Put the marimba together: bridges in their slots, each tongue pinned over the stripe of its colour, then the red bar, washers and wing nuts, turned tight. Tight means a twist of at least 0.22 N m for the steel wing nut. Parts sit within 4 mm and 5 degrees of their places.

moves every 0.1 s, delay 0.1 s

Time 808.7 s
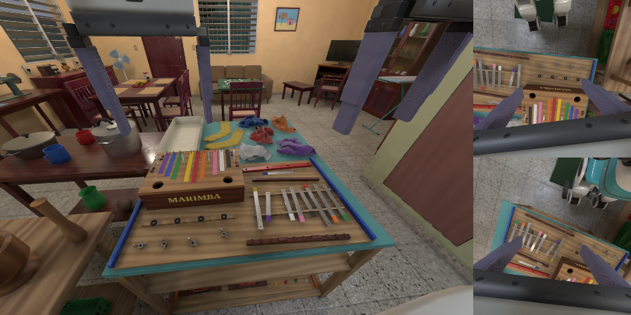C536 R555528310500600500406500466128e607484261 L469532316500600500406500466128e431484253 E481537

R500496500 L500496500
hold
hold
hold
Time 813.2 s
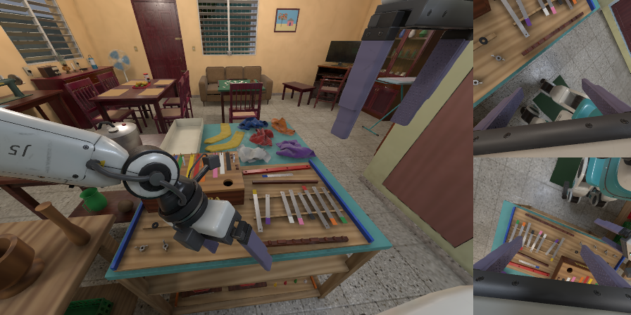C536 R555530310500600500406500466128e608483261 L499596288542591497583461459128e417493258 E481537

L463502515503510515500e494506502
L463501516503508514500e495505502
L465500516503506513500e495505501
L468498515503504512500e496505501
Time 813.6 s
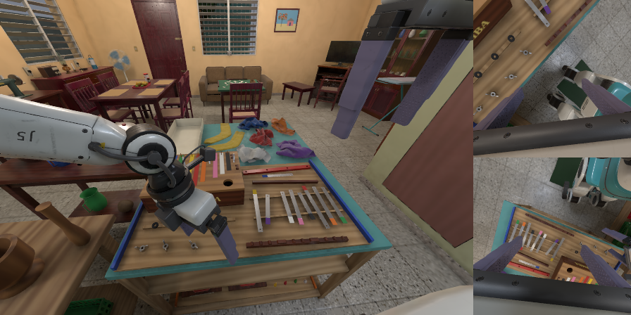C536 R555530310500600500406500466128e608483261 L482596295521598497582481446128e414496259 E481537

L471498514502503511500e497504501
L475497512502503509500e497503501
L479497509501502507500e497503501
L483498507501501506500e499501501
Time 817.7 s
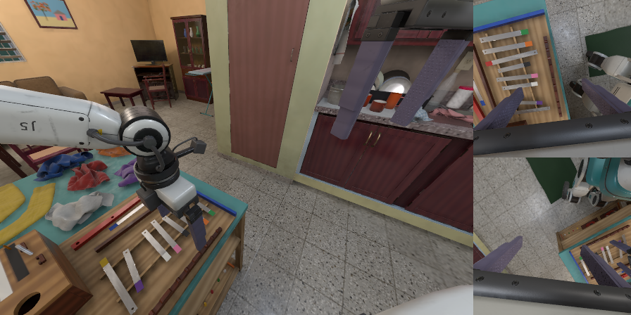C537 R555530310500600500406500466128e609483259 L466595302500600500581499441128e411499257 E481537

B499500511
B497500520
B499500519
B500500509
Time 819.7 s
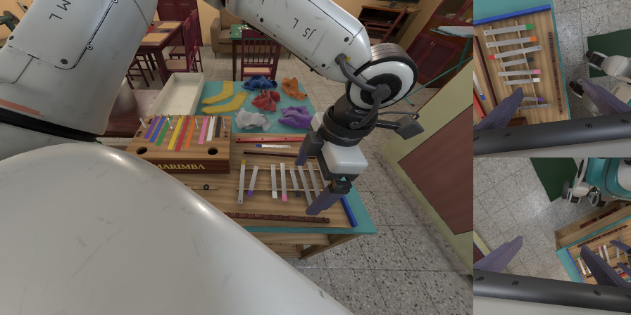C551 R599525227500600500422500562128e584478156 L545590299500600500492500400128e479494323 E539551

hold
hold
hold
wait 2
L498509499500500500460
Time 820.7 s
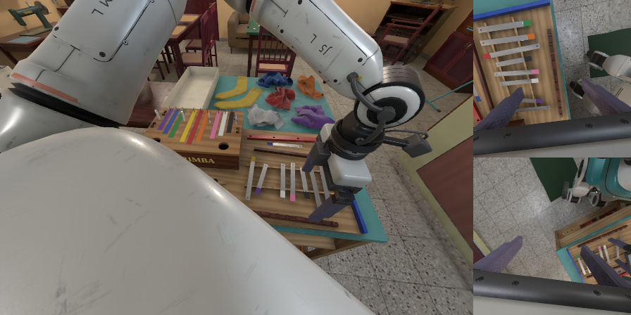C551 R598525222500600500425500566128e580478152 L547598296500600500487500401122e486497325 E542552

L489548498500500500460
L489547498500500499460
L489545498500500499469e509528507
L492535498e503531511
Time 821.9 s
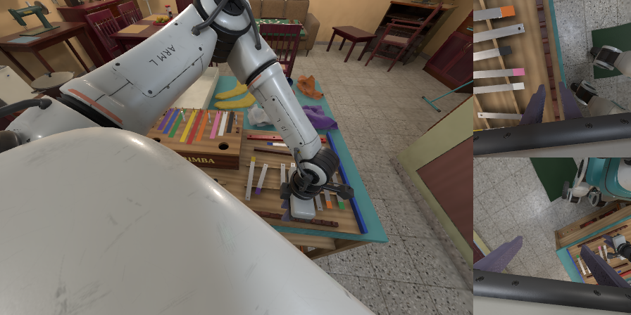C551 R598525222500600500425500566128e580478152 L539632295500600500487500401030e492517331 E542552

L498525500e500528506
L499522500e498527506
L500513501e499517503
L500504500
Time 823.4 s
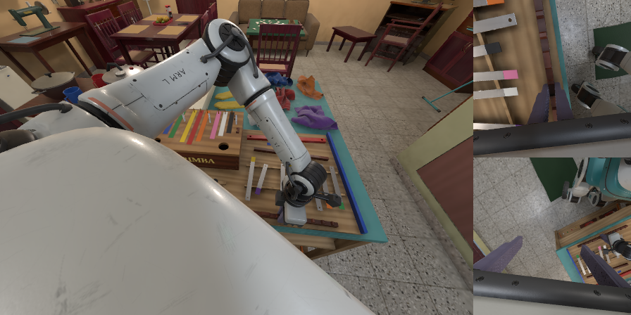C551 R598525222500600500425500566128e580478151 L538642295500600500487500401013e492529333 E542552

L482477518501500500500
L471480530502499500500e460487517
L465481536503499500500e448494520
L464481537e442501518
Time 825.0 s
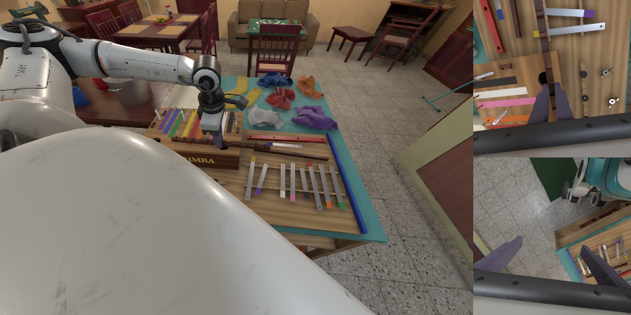C551 R598525222500600500425500566128e580478151 L481608353501599513489513401013e409528332 E542552

L462497539504499501500
L463501539503499500500
L463504539503499500500
L465507537503499500500
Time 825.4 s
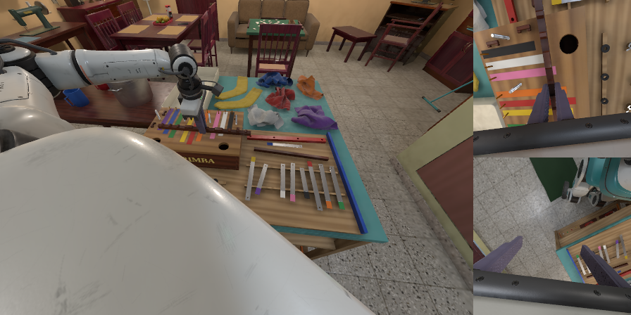C551 R598525222500600500425500566128e580478151 L464607370501598517491517402013e398534324 E542552

L472510528
L482510519502500501500
L492506509
L498502502
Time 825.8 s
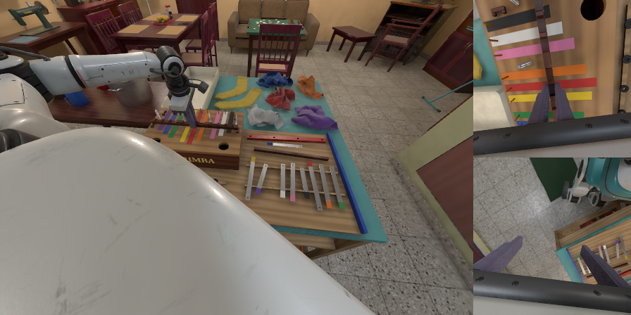C551 R598525222500600500425500566128e580478151 L453611381500598520491520402013e395536321 E542552

L500500500
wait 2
L499499500
L498498500
L499501501
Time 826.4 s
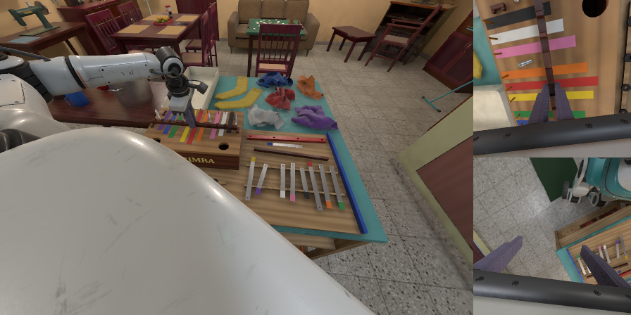C551 R598525222500600500425500566128e580478151 L452611382500598520491520402013e395536321 E542552

L500505500
L502505500500500499500
L503502500
L502502499500500499500
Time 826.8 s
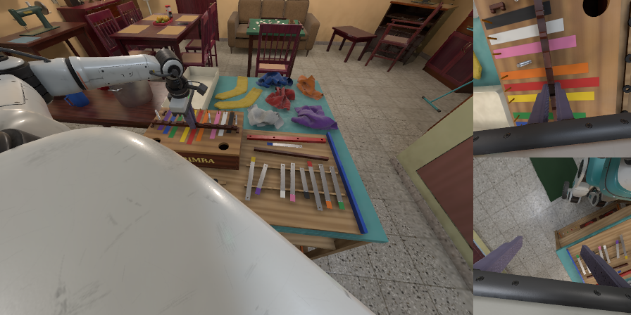C551 R598525222500600500425500566128e580478152 L453613382501598520491520402013e395537320 E542552

L501503499499500499500
L500502498495500500500
L499502497491501501500
L499504498487500502500
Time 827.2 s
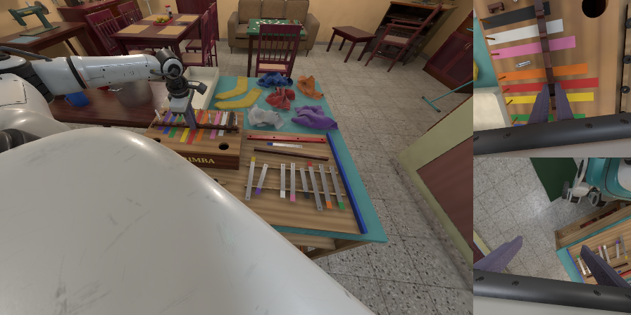C551 R598525222500600500425500566128e580478152 L453613381502599515491516402013e395536321 E542552

L499505499486500502500
L500504500491500501500
hold
hold
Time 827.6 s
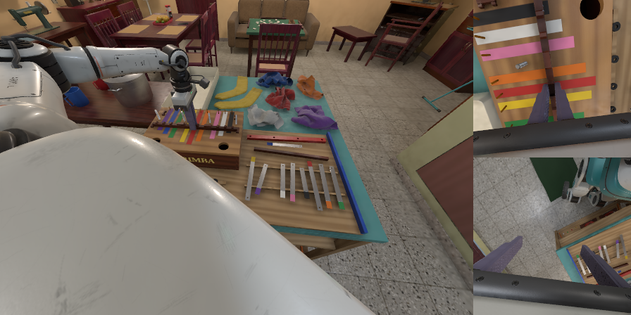C551 R598525222500600500425500566128e580478151 L453615381500600500491500400013e402533327 E542552

hold
L499501499500500500510
L499501499500500500509
hold
hold
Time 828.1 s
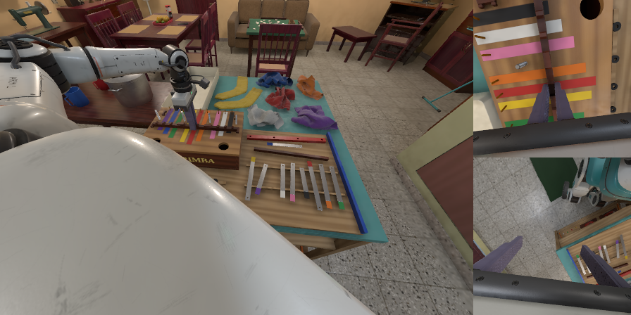C551 R598525222500600500425500566128e580478151 L453615381500600500491500400013e402533327 E542552

hold
hold
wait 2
L501489500
L505477500500500499508
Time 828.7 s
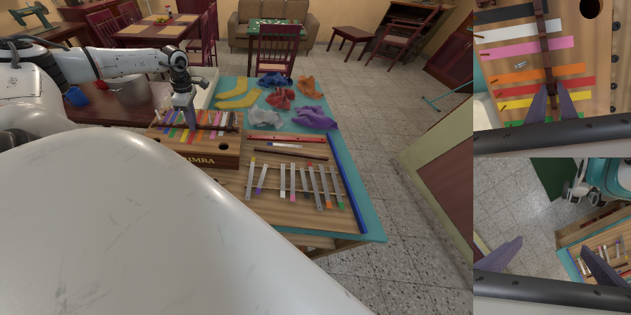C551 R598525222500600500425500566128e580478151 L453614381500600500491500400022e402533327 E542552

L521472498499501498500
L537473495499501497500
L547479494499501497500e522484514
L550486493499501497500
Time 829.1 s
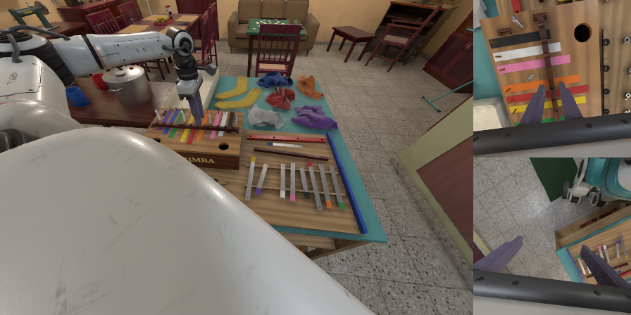C551 R598525222500600500425500566128e580478152 L464603380504600499490499400030e405531329 E542552

L552493494500501496500
L553500493499501496500
L553504493499501496500
L553507492500502496500
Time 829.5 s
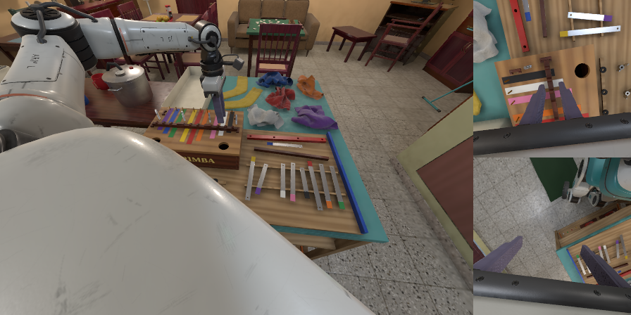C551 R598524222500600500425500566128e580478152 L487600377508600498488499401030e418525336 E542552

L552508493500501496500
L553507493499501495500
L553508493499501495500
L553508493500501496500e540500507
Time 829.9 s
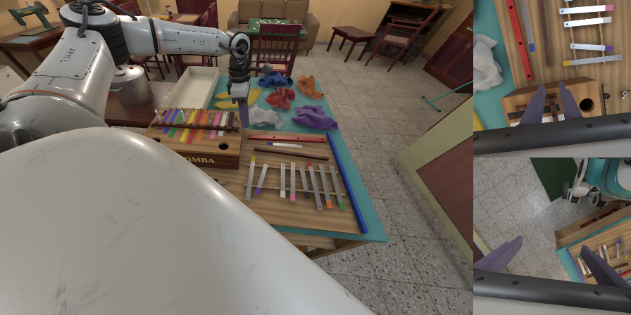C551 R598524222500600500425500566128e580478152 L511604374514599497486499401030e433524342 E542552

L552508493500502496500e539499504
L552507493500502496500
L552508493500501496500
L553508493500501496500
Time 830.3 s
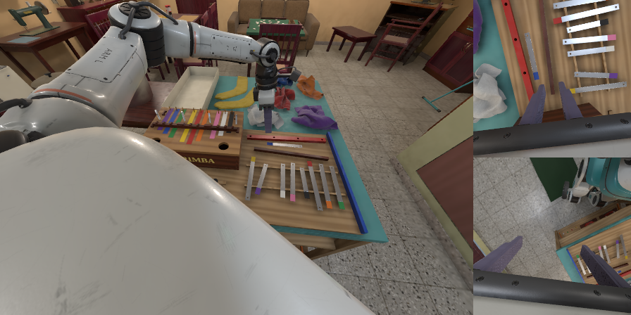C551 R598525222500600500425500566128e580478152 L534607371519598496484499401030e452524344 E542552

L552508493500501496500
L549509493500501496500
L539510495501501496500
L526509497
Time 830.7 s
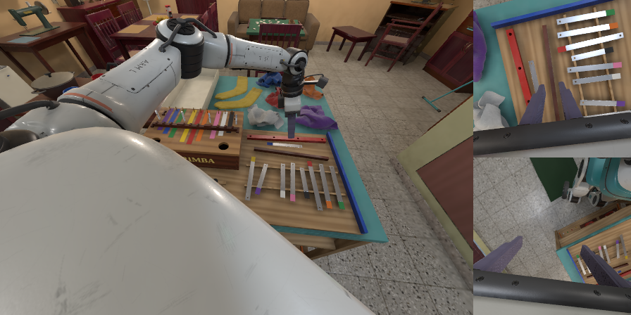C551 R598525222500600500425500566128e580478152 L556611367524597495482499402030e471529342 E542552

L513505499
L504502500500500499500
hold
L499500500
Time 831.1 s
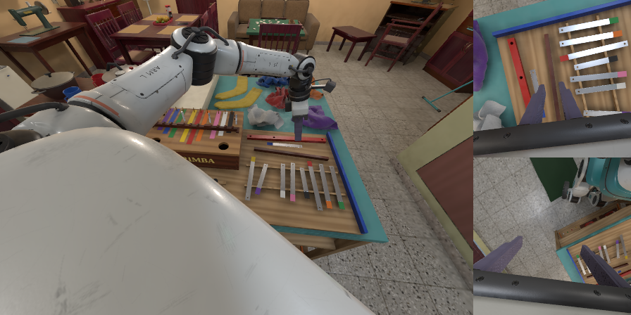C551 R598525222500600500425500566128e580478152 L561613367526597495482500402030e477532340 E542552

L500501500
L500508500
L499518500
L499529500
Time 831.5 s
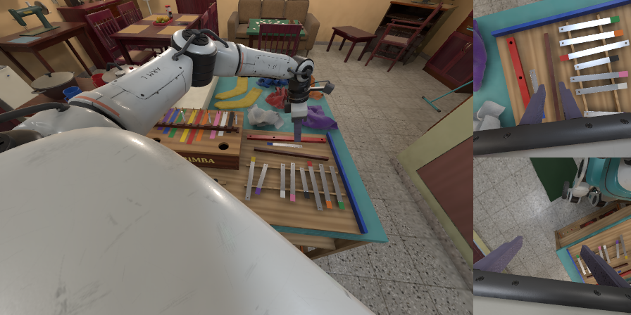C551 R598525222500600500425500566128e580478152 L561616367526596495482500402030e477533341 E542552

L499535500
L499531500
L499522500
L499511500
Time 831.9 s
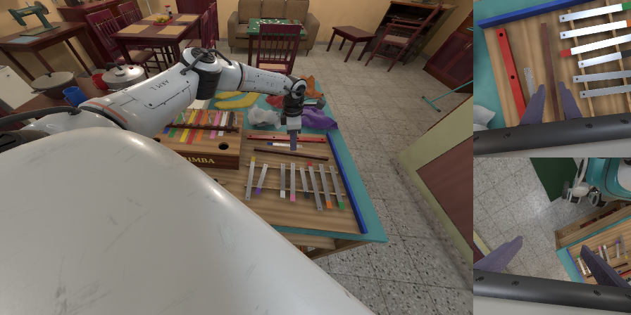C551 R598525222500600500425500566128e580478152 L561629367526597495482500402030e479540340 E542552

L500503500
hold
hold
L501510500
L501520500
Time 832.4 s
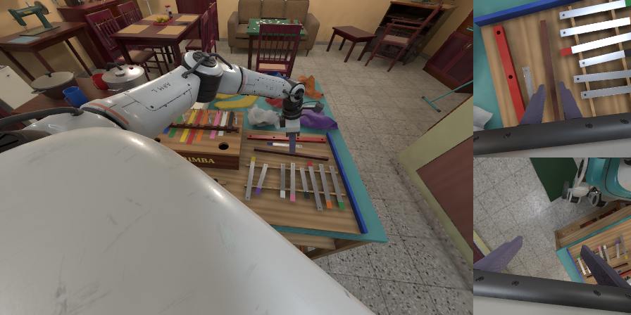C551 R598525222500600500425500566128e580478152 L561631367526596495482500402030e479542339 E542552

L500524499
L500520500
L500512500
hold
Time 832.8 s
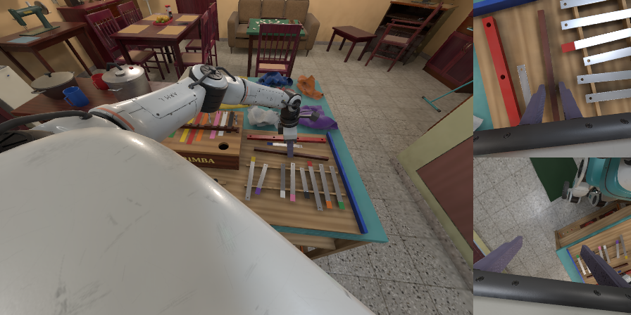C551 R598525222500600500425500566128e580478152 L561641367526597495482500402030e482548338 E542552

hold
L500500500500500500470
L500500501
hold
hold
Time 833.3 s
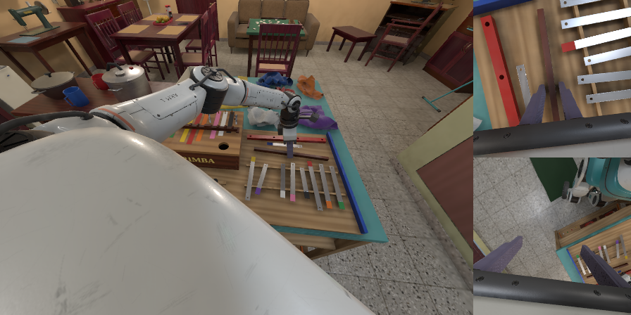C551 R598525222500600500425500566128e580478152 L561641367526596495482500402028e482548337 E542552

hold
hold
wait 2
L500489501
L499476505
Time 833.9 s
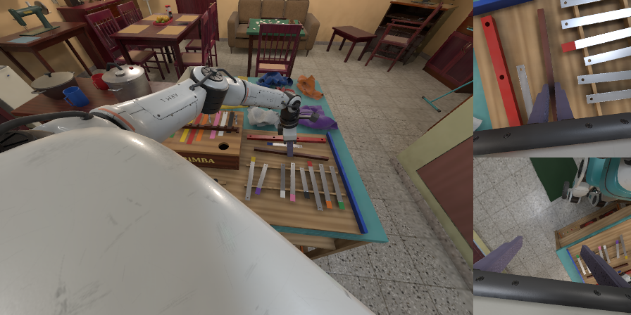C551 R598525222500600500425500566128e580478152 L561641367526597495482500402013e482548337 E542552

L498466517501499500500
L497461529502499500500
L496458535502499500500
L494458535502499500500
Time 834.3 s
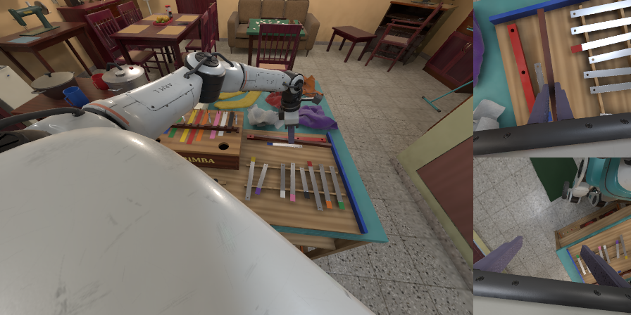C551 R598525222500600500425500566128e580478152 L560625376526597497483502401013e481542339 E542552

L490459534503499500500
L483463533503499500500
L470471528503499500500
L458480522503498500500e458480515
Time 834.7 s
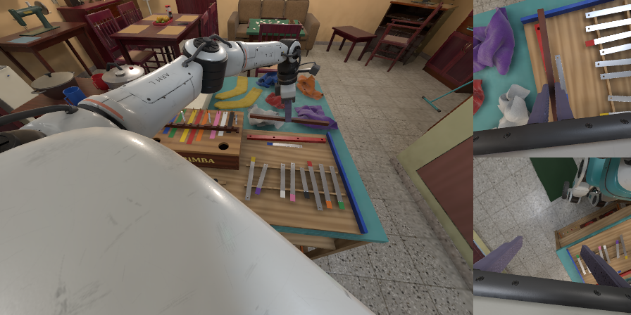C551 R598525222500600500425500566128e580478152 L553608391526596501485505401013e482536338 E542552

L450490515503498500500
L446498508502499500500
L445501505502500500500
L446501505502499500500
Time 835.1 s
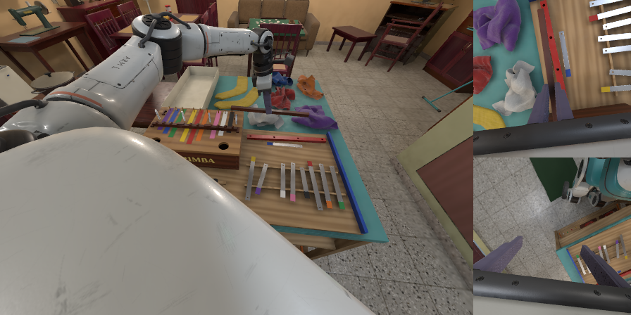C551 R598524222500600500425500566128e580478152 L531604397526596506487510401013e460528344 E542552

L446502505
L446502505501499501500
L445502505502499501500
L446501505502499500500
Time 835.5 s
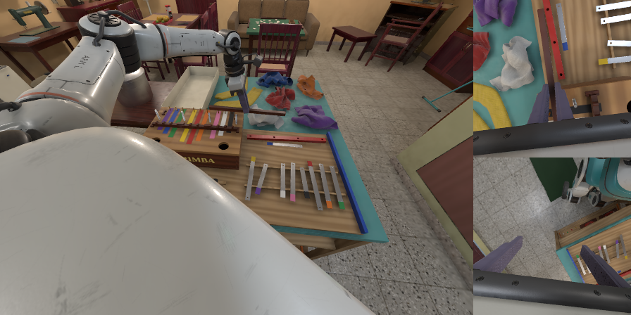C551 R598524222500600500425500566128e580478152 L507605399526596510488513402013e437528343 E542552

L446501505502499500500
L446501505502499500500
L446502505502499500500
L445502505502499500500
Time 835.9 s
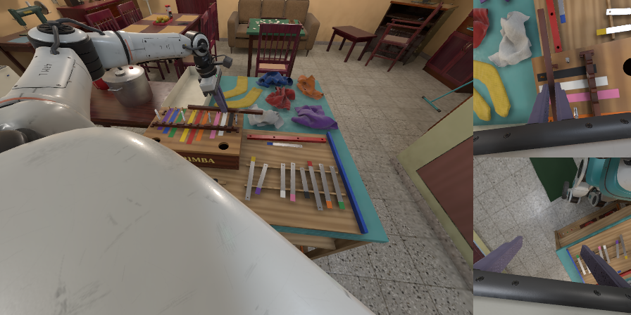C551 R598524222500600500425500566128e580478152 L483605401526596514490517402013e418530337 E542552

L446503505502499500500
L449504505502499500500
L460507504
L473510503501499501500
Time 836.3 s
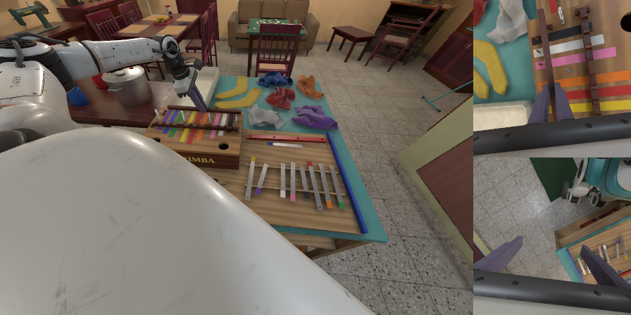C551 R598524222500600500425500566128e580478152 L460607403527595517491520402013e404533329 E542552

L487507502
hold
hold
hold
L500503500
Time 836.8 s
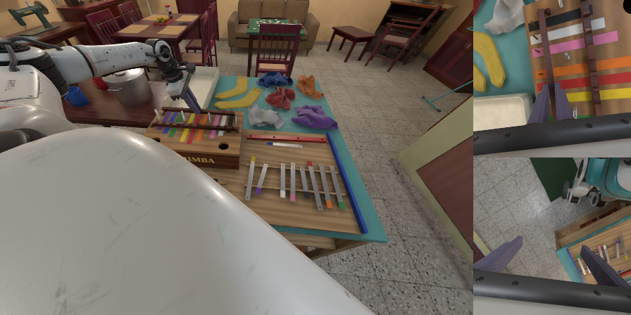C551 R598524222500600500425500566128e580478152 L455609403526595518492520402013e401534326 E542552

L501506500
L502505499
L503502499500501499500
L502502500
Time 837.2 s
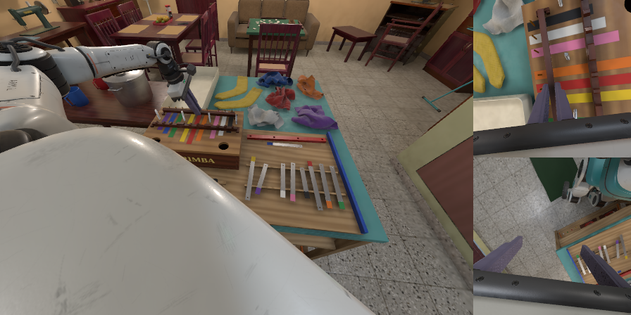C551 R598524222500600500425500566128e580478152 L455611403526595518492521402013e401535326 E542552

L501503500499500499500
L500503498495499500500
L499502497491500501500e516495512
L499504499487500502500
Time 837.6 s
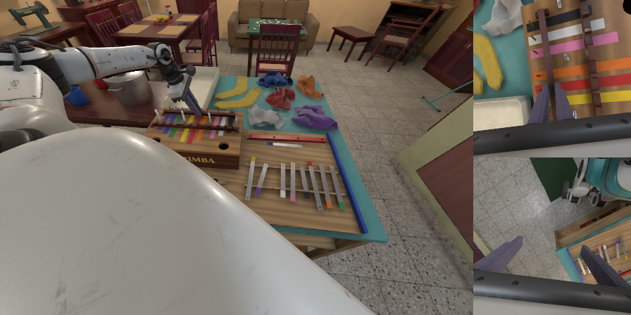C551 R598524222500600500425500566128e580478152 L456612403528595515492518402013e403534328 E542552

L499505500486500502500
L500504500491500501500
hold
hold
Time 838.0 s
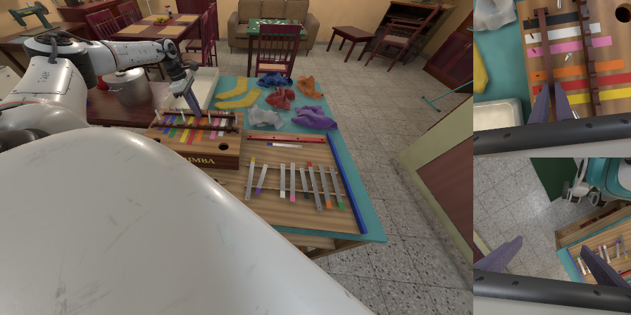C551 R598525222500600500425500566128e580478151 L455614403526596497491500400013e413534335 E542552

hold
L499500500499500500510
L499500500499500500509
hold
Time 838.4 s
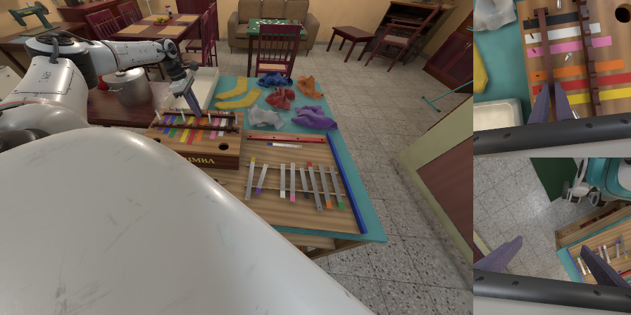C551 R598525222500600500425500566128e580478151 L455614403526596497491500400013e414534335 E542552

hold
hold
hold
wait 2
L501489499
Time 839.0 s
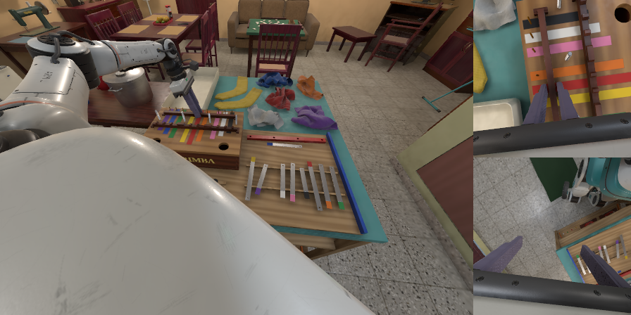C551 R598525222500600500425500566128e580478151 L455614403526596497491499400022e414534335 E542552

L504477496500498501507
L514469487499492502500
L525468477497486503500
L532471471496483504500e493491494
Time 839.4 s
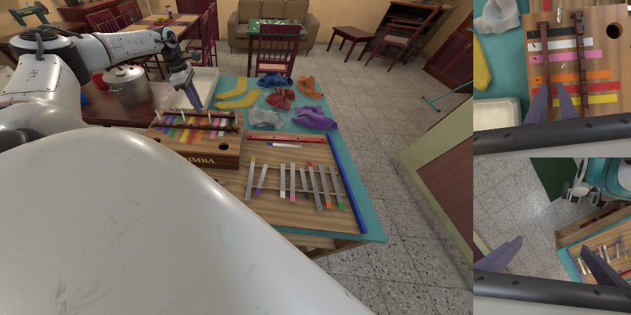C551 R598525222500600500425500566128e580478151 L460604399525597498500498400028e411532333 E542552

L534476468496482504500e498490498
L536482466496482504500
L537488465496482504500
L538495465496482503500
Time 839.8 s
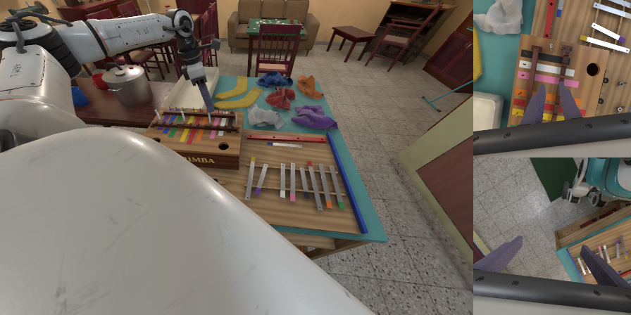C551 R598525222500600500425500566128e580478152 L475594385519598499527494404029e409528332 E542552

L539501464496482503500
L538507464497482503500
L537512465497481503500
L535519467497481504500e526491511
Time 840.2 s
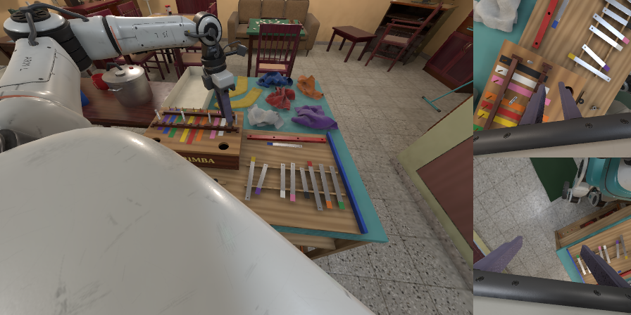C551 R598525222500600500425500566128e580478152 L492595369513599499552492415029e415525335 E542552

L534524469498482504500e529491511
L533528470498482503500
L532532470498481503500
L531533471499481503500
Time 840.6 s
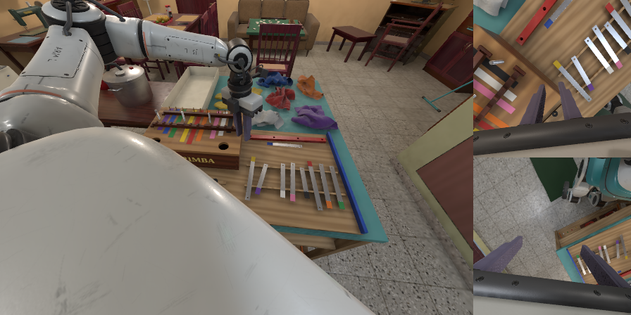C551 R598525222500600500425500566128e580478152 L507606355507600499574494433029e428522340 E542552

L531534471500482503500
L531534471500482503500
L529533473499483502500e544509503
L522528480500487501500e536506500
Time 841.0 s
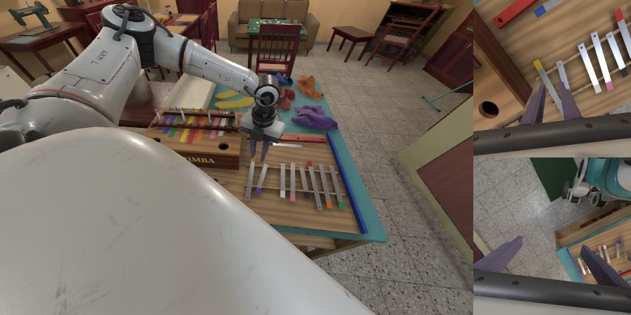C551 R598525222500600500425500566128e580478152 L521621342502600500590498456029e448525344 E542552

L515521487500491501500e525506499
L507511493e510507500
Le502503500
hold
